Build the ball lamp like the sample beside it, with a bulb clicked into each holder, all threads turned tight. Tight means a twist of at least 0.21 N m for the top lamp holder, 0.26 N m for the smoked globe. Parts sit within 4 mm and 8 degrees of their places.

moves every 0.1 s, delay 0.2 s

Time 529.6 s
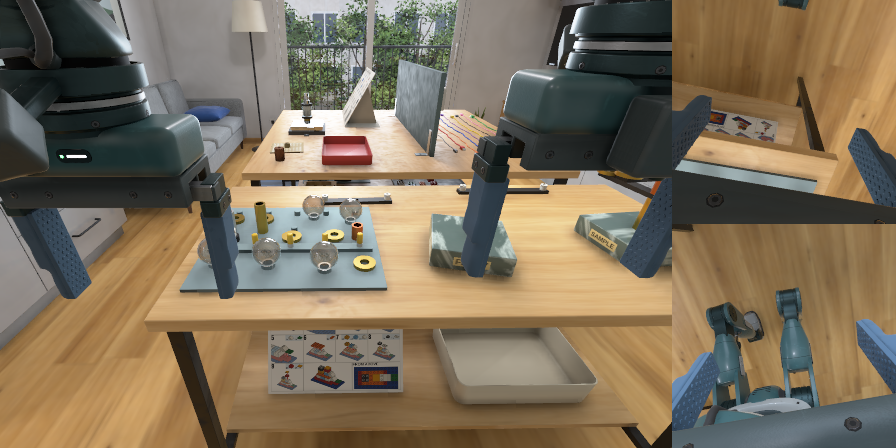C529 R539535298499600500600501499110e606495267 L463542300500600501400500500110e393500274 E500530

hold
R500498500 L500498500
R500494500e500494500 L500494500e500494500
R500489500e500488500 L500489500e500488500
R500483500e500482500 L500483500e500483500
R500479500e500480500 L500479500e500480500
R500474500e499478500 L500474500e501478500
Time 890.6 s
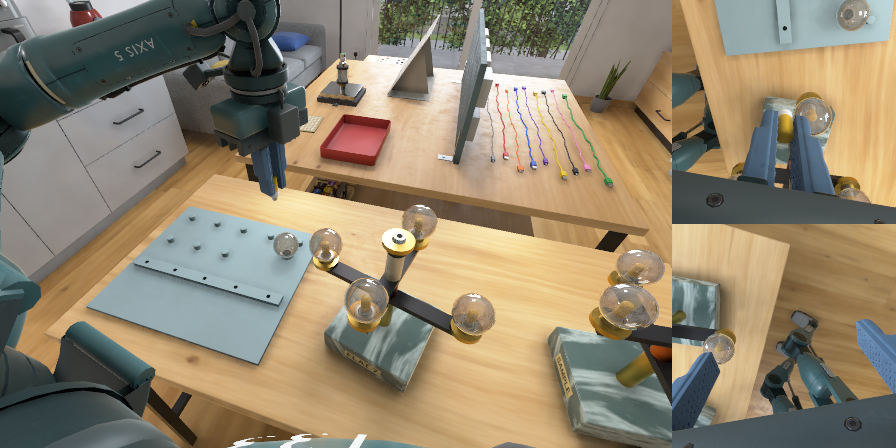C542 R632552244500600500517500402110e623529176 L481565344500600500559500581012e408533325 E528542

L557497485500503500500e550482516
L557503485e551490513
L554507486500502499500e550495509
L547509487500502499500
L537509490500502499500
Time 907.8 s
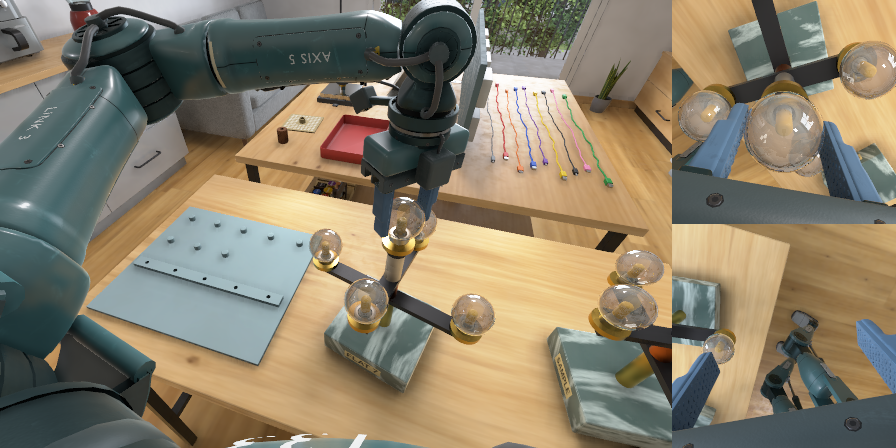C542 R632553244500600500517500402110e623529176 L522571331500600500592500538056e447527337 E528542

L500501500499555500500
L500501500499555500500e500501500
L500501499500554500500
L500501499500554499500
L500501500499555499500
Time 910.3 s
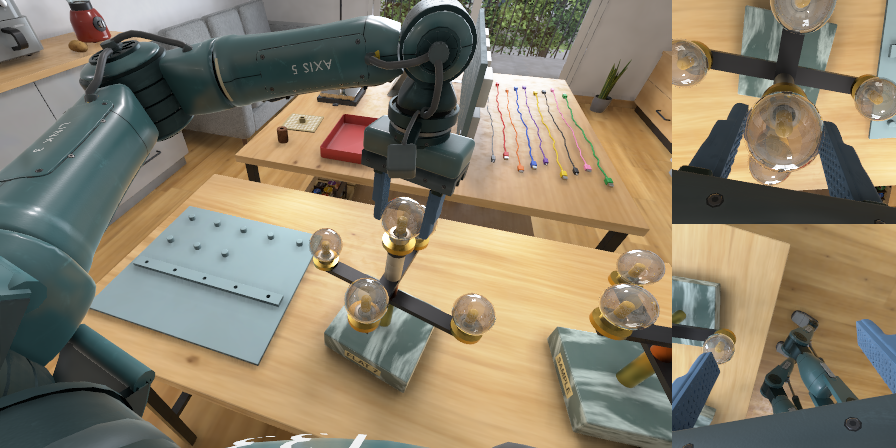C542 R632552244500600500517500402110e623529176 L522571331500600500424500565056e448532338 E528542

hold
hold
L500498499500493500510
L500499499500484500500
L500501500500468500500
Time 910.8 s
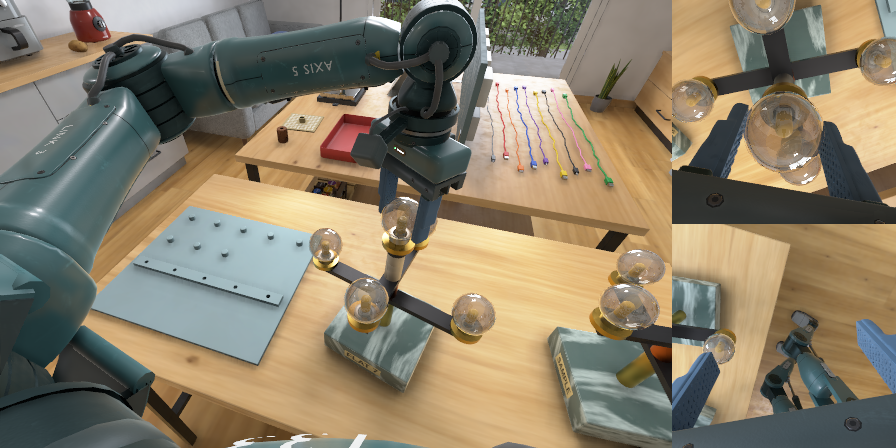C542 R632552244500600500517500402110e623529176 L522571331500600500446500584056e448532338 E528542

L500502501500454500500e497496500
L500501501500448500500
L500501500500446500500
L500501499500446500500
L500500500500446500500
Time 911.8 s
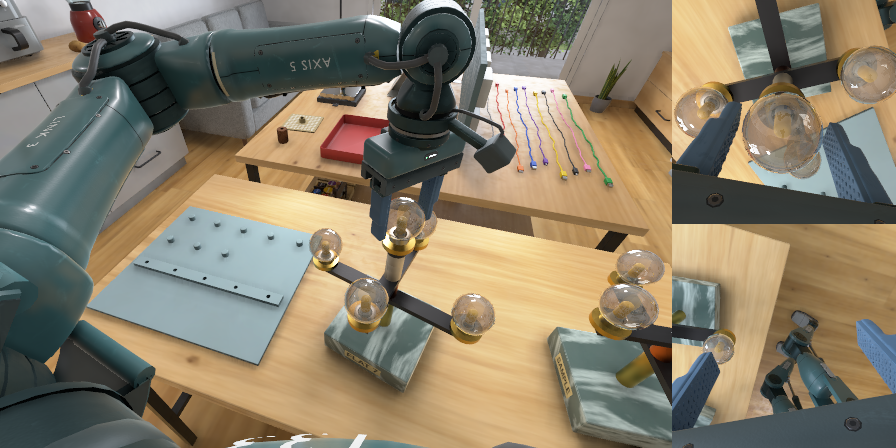C542 R632552244500600500517500402110e623529176 L522572331500600500420500440066e447529337 E528542

L500500500500446500500
L500499500500446500500
L500500500500446500500
L500500500500446500500
L500500500500447500500
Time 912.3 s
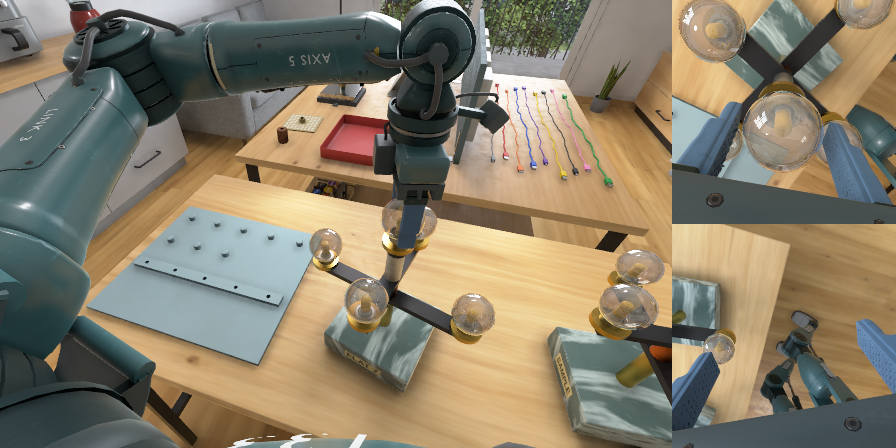C542 R632552244500600500517500402110e623529176 L522572331500600500508500400066e447527337 E528542

L500500500500447501500e500493499
L500500500500446501500
L500500500500446500500
L500500500500447500500
L500500500500447500500e499492498
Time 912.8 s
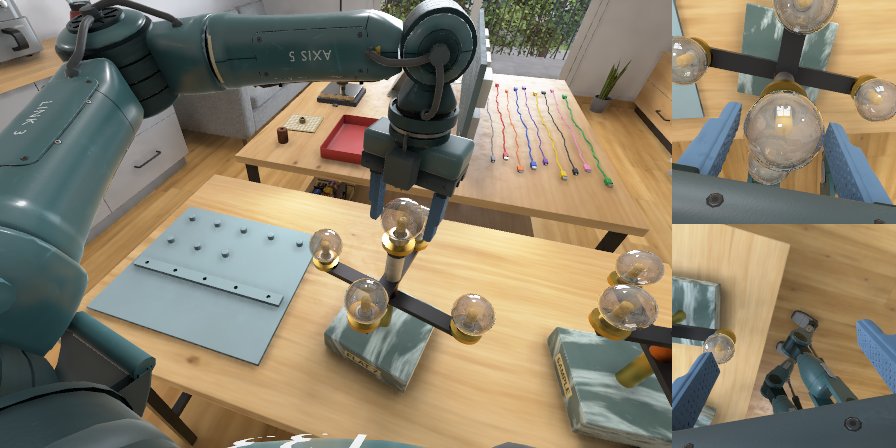C542 R632553244500600500517500402110e623529176 L522572331500600500588500453066e447524337 E528542

L500500500500446500500
L500500500500446500500
L500500500500450500500
L500500500500469500500
L500500499500489500500
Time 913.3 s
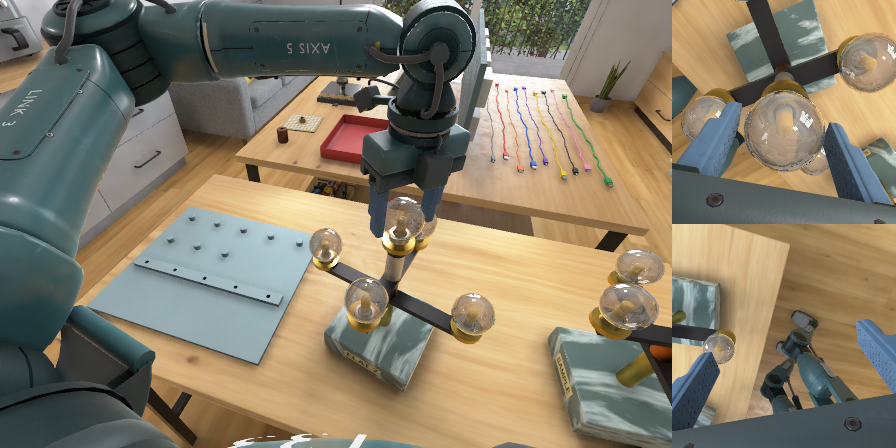C542 R632552244500600500517500402110e623529176 L522572331500600500587500549066e446521336 E528542

hold
L500500500
L500500500499501500488
L500500500499507500500
L500500500500516500500
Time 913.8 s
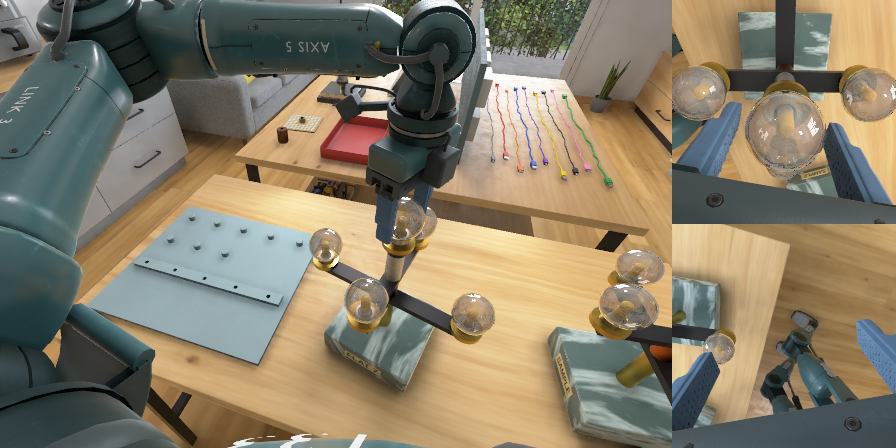C542 R632552244500600500517500402110e623529176 L522571331500600501570499571066e446520336 E528542

L500500500500531500500
L500500500500546500495
L500500500500552500495
L500500500500554500500e500503501
L500500500500554499500
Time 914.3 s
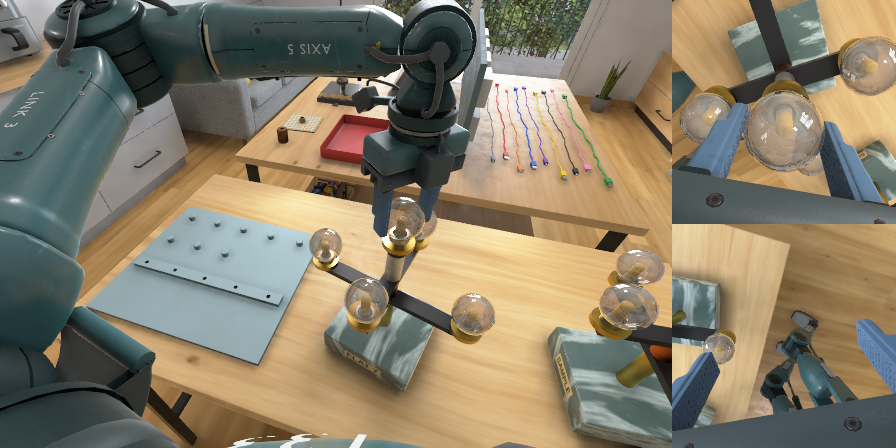C542 R632552244500600500517500402110e623529176 L522572331500600500594500534057e447522336 E528542

L500500500500554499500
L500500500500554499500
L500500500500554499500
L500500500500553499500
L500500500499553499500
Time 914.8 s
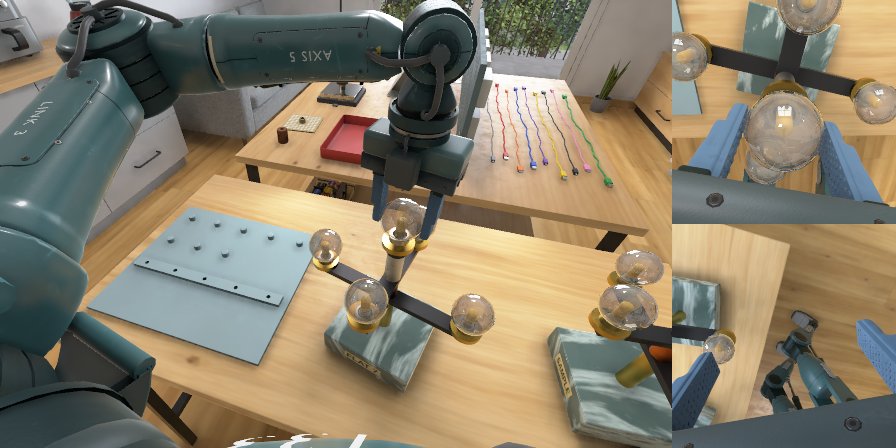C542 R632553244500600500517500402110e623529176 L522572331499600500579501439057e447525337 E528542

L500500499499554499500e500502500
L500500499499554500500
L500500499499554500500
L500500499499554500500
L500500499499554500500
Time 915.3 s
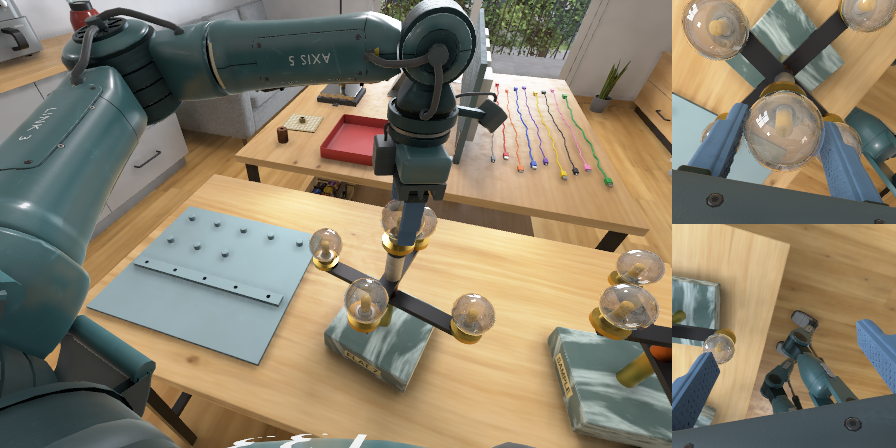C542 R632552244500600500517500402110e623529176 L522572331500600501492501400057e447527337 E528542

L500500499499551500500
L500500499499539500500
L500500499499526500500
L500500499500519500500
L500500499500518500500
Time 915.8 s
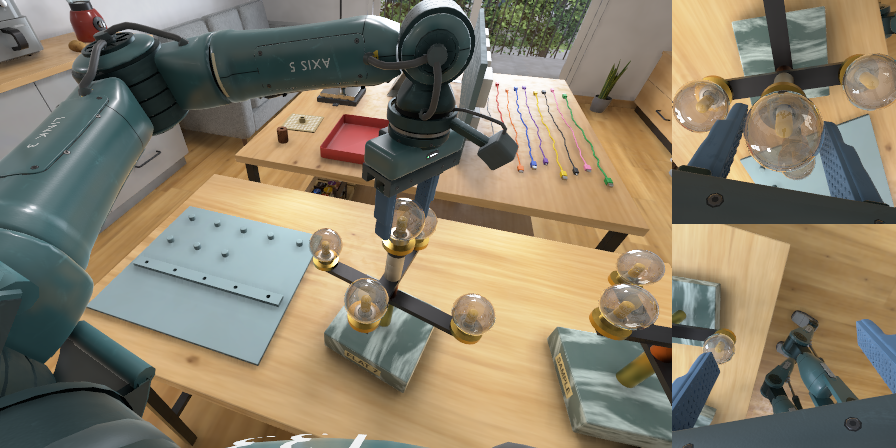C542 R632552244500600500517500402110e623529176 L522572331500600501416501445057e447530337 E528542

L500500499500518501500e501498500
L500500499500520501500
L500500499499532500500
L500500499499546500500
L500500499500552500500
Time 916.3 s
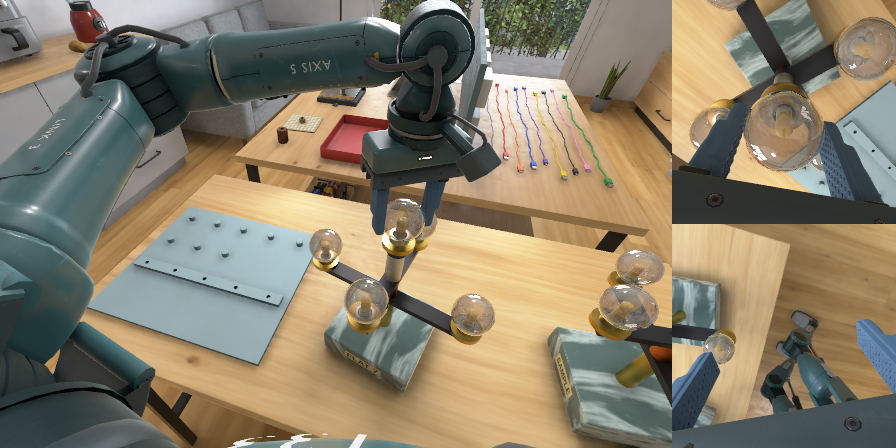C542 R632553244500600500517500402110e623529176 L522572331500600501402500479057e447530337 E528542

L500500499500554500500
L500500499500554500500
L500500499500550500500e500500500
L500500499500532500500
hold
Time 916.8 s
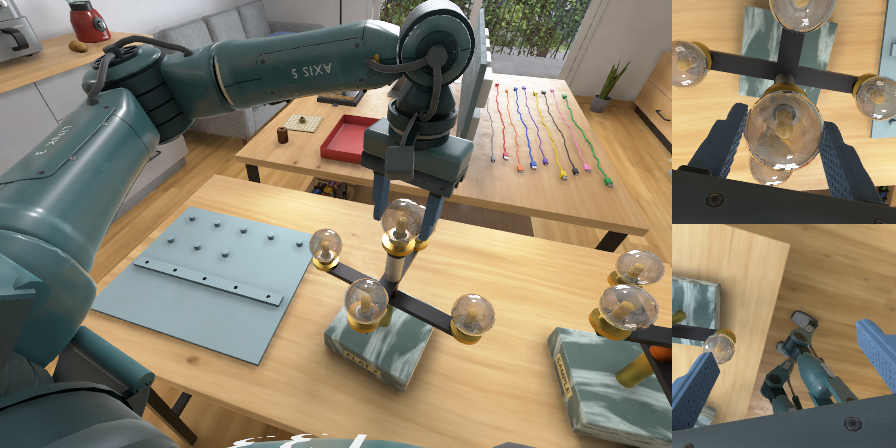C542 R632553244500600500517500402110e623529176 L522572331500600500425500566057e448533338 E528542

hold
hold
L500500499500493500510
L500500499500484500509
L500500500500468500500
